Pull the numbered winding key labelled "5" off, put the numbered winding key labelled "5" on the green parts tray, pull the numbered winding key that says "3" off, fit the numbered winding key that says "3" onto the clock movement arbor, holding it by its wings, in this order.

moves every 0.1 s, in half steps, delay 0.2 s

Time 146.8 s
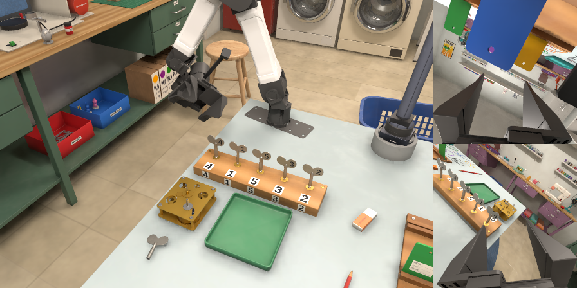C537 R493618432500521402417445488075 L631618332433524429574528439075

hold
R504498498500496504500
R510498493502490512496
R521498484508480528500
R536498474511468546496
R547498468512456564500
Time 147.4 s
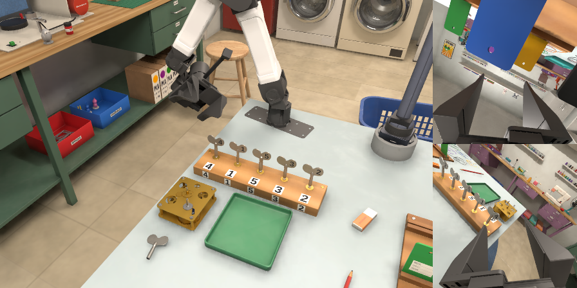C537 R495618431503522402420441484071 L631618332433524429574528439075

R554500469511448576496
R557502472508440584500
R553504476506438588496
R546504480501436588500
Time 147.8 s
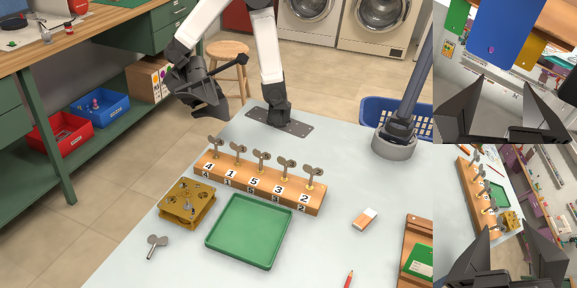C537 R505617426521534408457419460063 L631618332433524429574528439075

R542502482497436588496
R535500486492434586500
R532498488491432584496
R525498487487430582500
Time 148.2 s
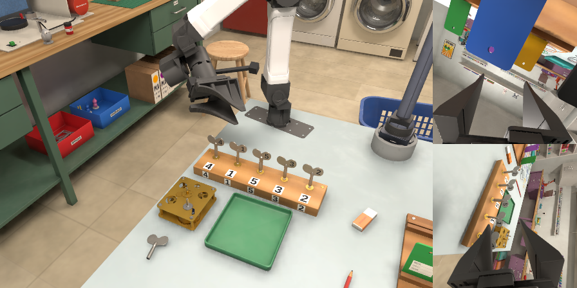C537 R515618423535550421522413455055 L631618332433524429574528439075

R519496485484428581495
R511496483482426577500
R508494480481424576496
R503496476481420571500
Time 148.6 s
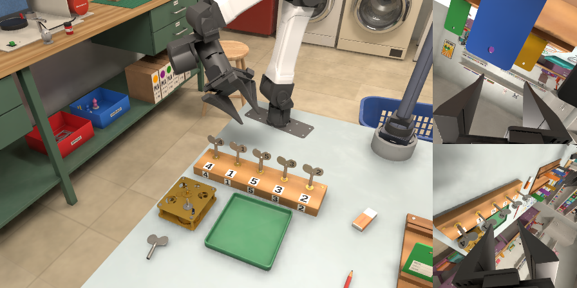C537 R521618422542564435575436485046 L631618332433524429574528439075

R502498470481416567495
R499504460483412561500
R500510453484410556496
R502514449486412550500
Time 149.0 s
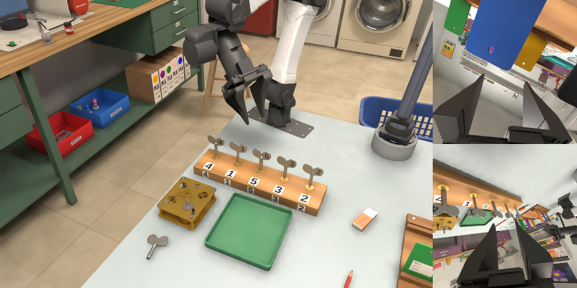C537 R524618419544576452589471536037 L631618332433524429574528439075

R506520452489420540500
R506522460494438528500
R503520467499456519500
R497512472498476513500
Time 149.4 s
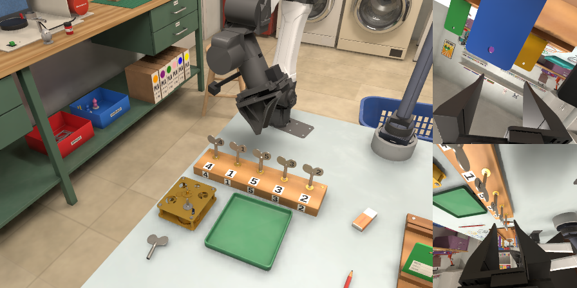C537 R526621413544586472560495580033 L631618332433524429574528439075

R495504478495490507500
hold
hold
R492500486497504504496
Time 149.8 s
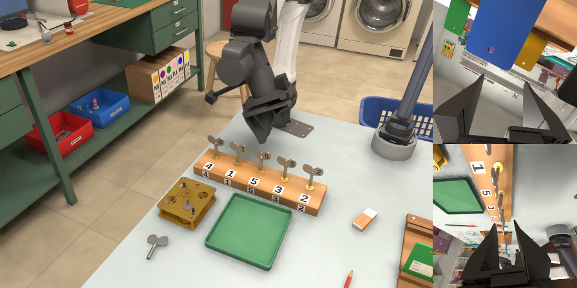C537 R527623410543588480546498589033 L631618333433524429574528439075

R490508485501508502500
R486518482503510501494
R488534486512516496500
R490544490517520493497
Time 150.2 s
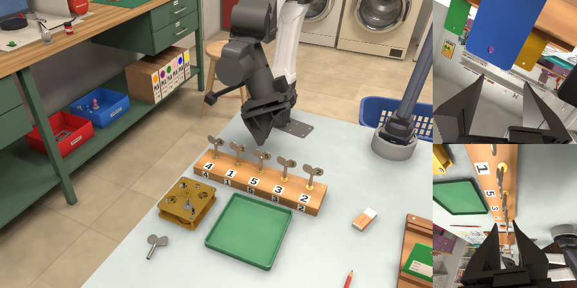C537 R526624409542588480547498588024 L631618332433524429574528439075

R490544494519520492500
R490534498515516494500
hold
R496512502
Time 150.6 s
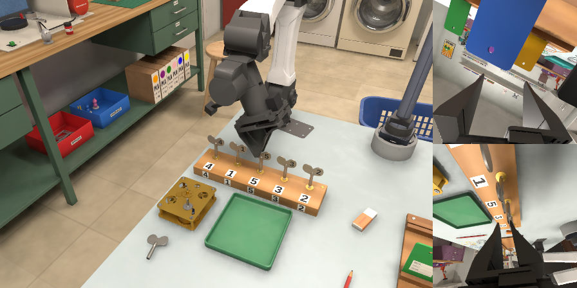C537 R524630407544588483555489583021 L631618332433524429574528439075

hold
R499506503504506498480
hold
hold
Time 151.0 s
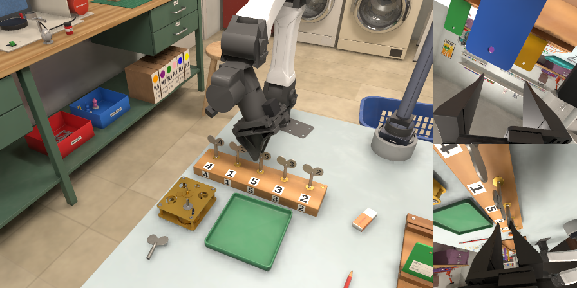C537 R523632407544588484556487582021 L631618332433524429574528439075

hold
hold
hold
R490502490
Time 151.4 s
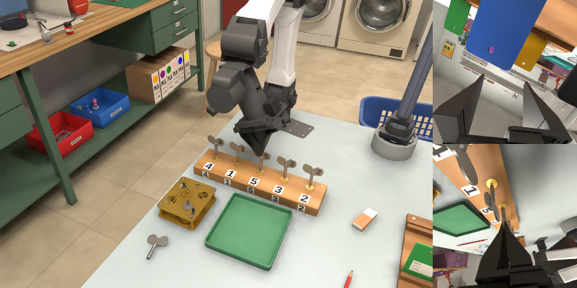C537 R525631409546588487555484582002 L631618332433524429574528439075

R490496490
R491488491
R492478493
R491464491
R490452490
R490444490
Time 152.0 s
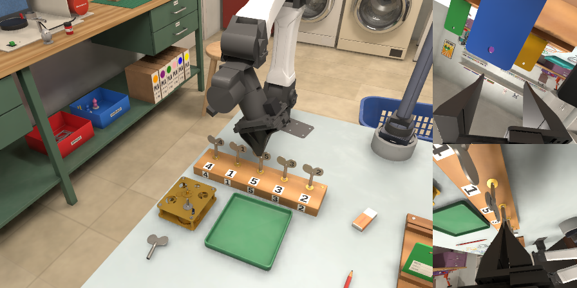C537 R525631409546588487554484582002 L631618332433524429574528439075

R488438490
hold
R490438490
hold
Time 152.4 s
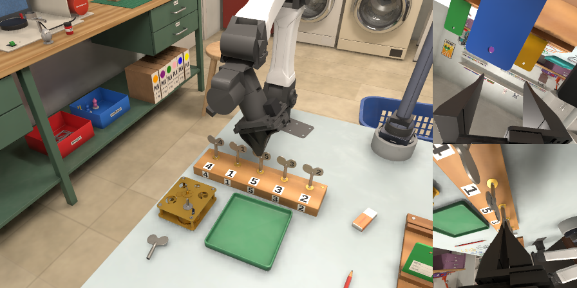C537 R525631409547588489553482583002 L631618332433524429574528439075

hold
R488444490491510505500
R491452491491506505500
R492464493488502504500
R494476494488496504500
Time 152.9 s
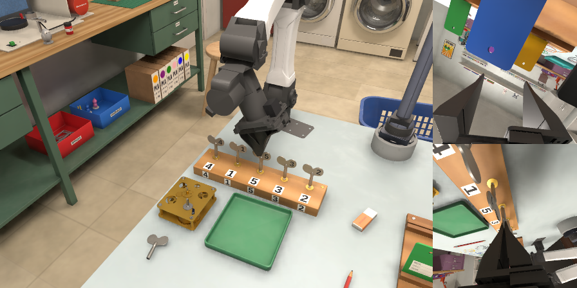C537 R525631409547588490552481583002 L631618332433524429574528439075

R495484496488496504500
R497490499490496503500
R498492501
hold
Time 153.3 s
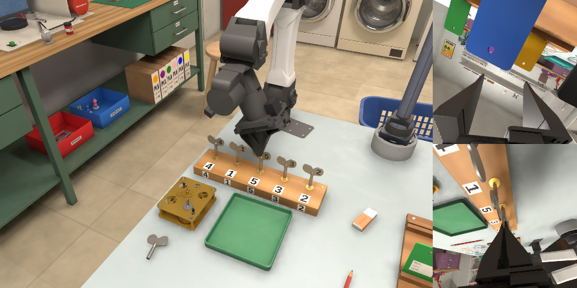C537 R525631409547588490548484586002 L631618332433524429574528439075

hold
hold
R497490499
R497482499
R496470500
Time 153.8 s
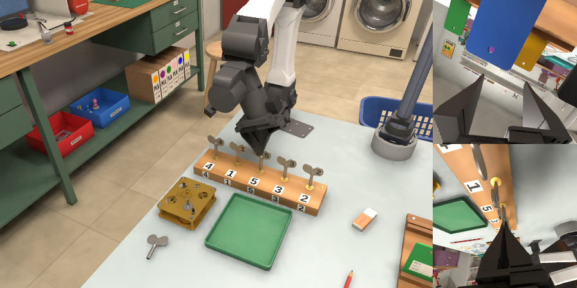C537 R525631409546588489548486587002 L631618332433524429574528439075

R496460500
R497460499
R498466501
R498480501
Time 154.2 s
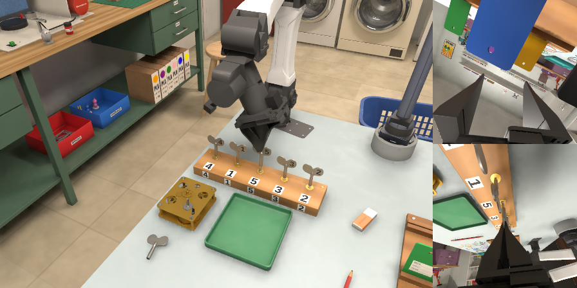C537 R525627409546588488548486587002 L631618332433524429574528439075

hold
hold
hold
R491500496499498507500
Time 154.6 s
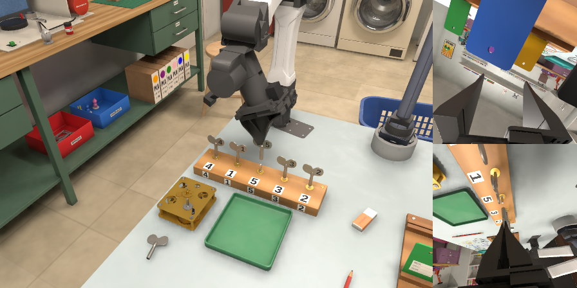C537 R525624409546588488548487587002 L631618332433524429574528439075

R483506489500494516500
R471514475501490531500
R462522459501486545500
R454526439502486558500
R448528424497486567500
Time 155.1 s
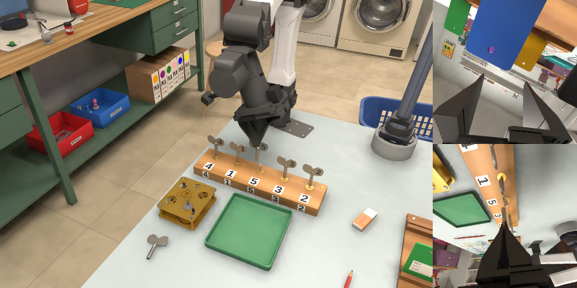C537 R522625407538592490546491588002 L631618333433524429574528439075

R452524410496486573500
R461520401492488574500
R478522394489492574500
R494524395487494573500
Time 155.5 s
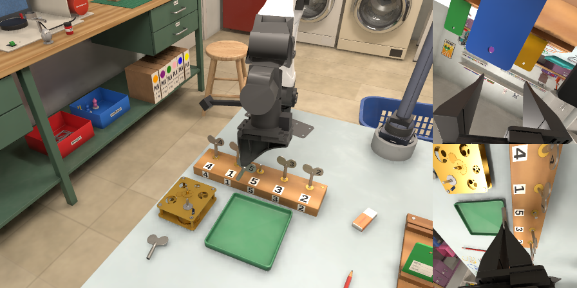C537 R512630394499600491537509593002 L631618333433524429574528439075

R510526408487494566500
R521528425490496558500
R522524448493498542500
R519518467494500528500
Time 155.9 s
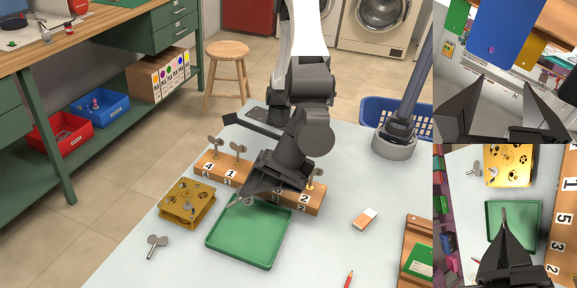C537 R510634375455587482522530593002 L631618332433524429574528439075

R511506483494500514500
hold
R499498494497500504500
hold
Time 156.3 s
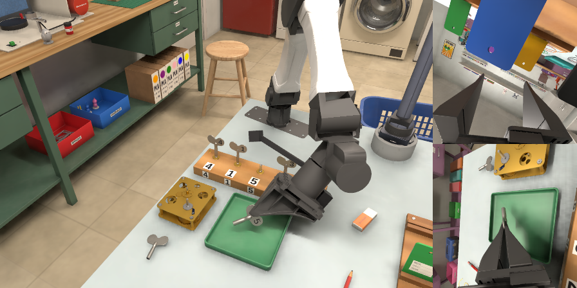C537 R513638368439576479514537592002 L631618332433524429574528439075

hold
R501506497
R499516498
R499528498
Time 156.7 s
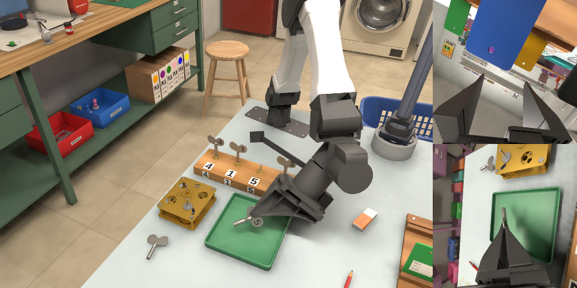C537 R513638368438575478514538592002 L631618332433524429574528439075

R500532500
R498528501
R501518502
R500510500
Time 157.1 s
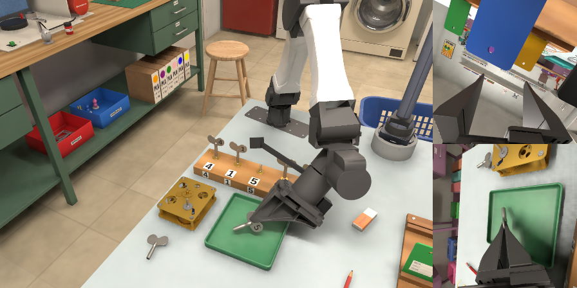C537 R513642368438575478514538591002 L631618332433524429574528439075

hold
hold
hold
R499504503501500502512
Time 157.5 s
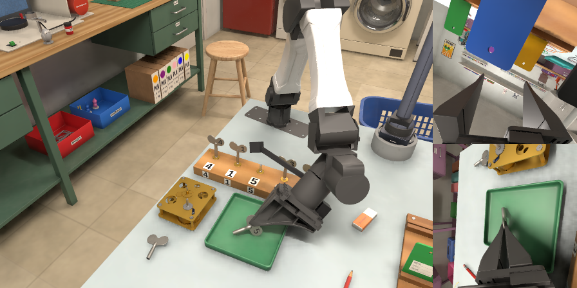C537 R513644367438575478514539591002 L631618332433524429574528439075

R499502503
hold
hold
hold
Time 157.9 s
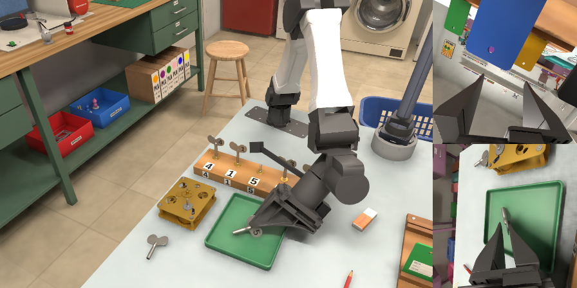C537 R513644368438575478514539591014 L631618332433524429574528439075

R504498503
R507492505502500499500
R511484512503500496500
R514472518500502491503
R517458527498502476500
R517450541497504461504
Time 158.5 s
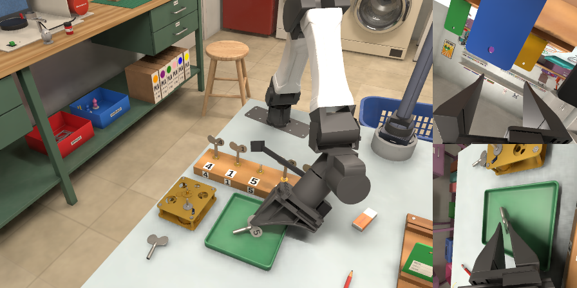C537 R514644369438576479514537592014 L631618333433524429574528439075

R524444553497502443500
R527442567497504431504
R536448580499506426500
R549452587501506425504
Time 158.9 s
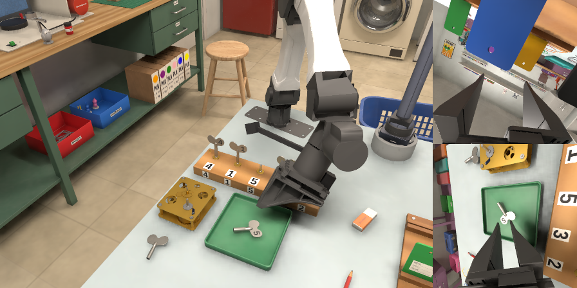C537 R518635376457588479524533591021 L631618332433524429574528439075

R561458585504506423500
R566466576508506426503
R561478563512508433500
R553486549510510442500
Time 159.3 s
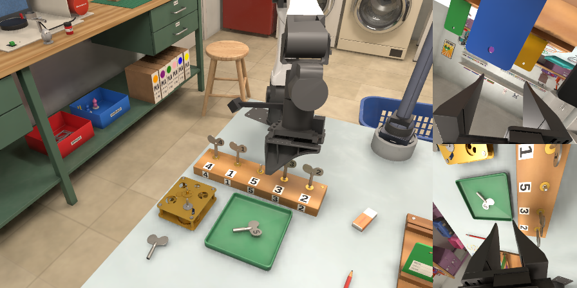C537 R526627391502598481541516590029 L631618333433524429574528439075

R539490531509508457500
R525494516506506472500
R513496507503504485500
hold
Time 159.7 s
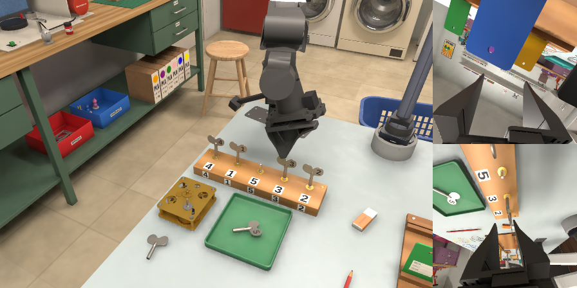C537 R536624401538592487548492588032 L631618332433524429574528439075

R500500500
hold
R500502500502500499497
R502508499
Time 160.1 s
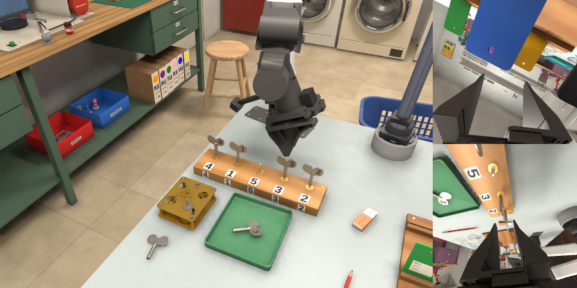C537 R537624402544589488549488587032 L631618332433524429574528439075

R502518499500500500490
R504530498
R506540499502500499496
R505536497
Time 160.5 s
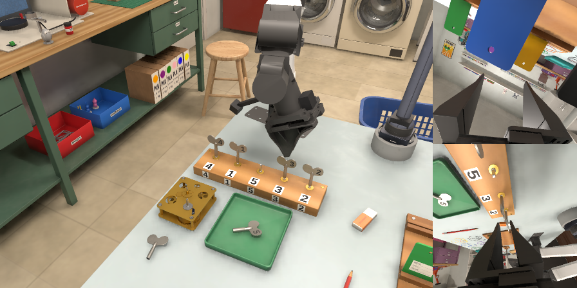C537 R538626402544589488548488587020 L631618332433524429574528439075

R504528498
R504518498
hold
hold
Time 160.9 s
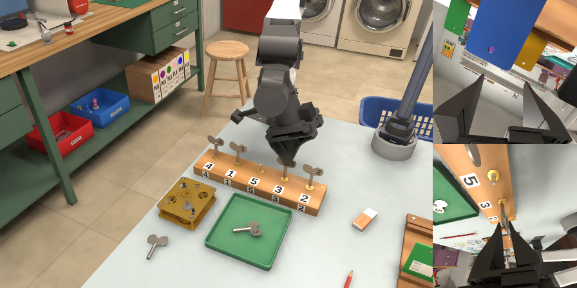C537 R538632401544589489548487587016 L631618332433524429574528439075

R501504502500500500484
hold
hold
hold
